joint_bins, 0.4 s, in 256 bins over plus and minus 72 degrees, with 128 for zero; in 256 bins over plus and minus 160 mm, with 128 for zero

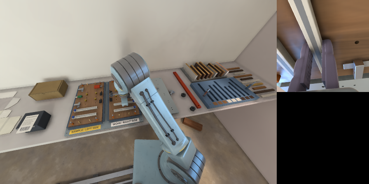R joints -51 40 -18 108 11 40 87, 449 304 27, 0 0 -100, 98 21 0, 14. Torso joints 485. Base. Head 2 49. Camera 17 187 653, 65 2 -76, 3 -100 0

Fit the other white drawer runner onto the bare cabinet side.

128 128 128 128 128 128 128 104 129 128 128 128 128 128
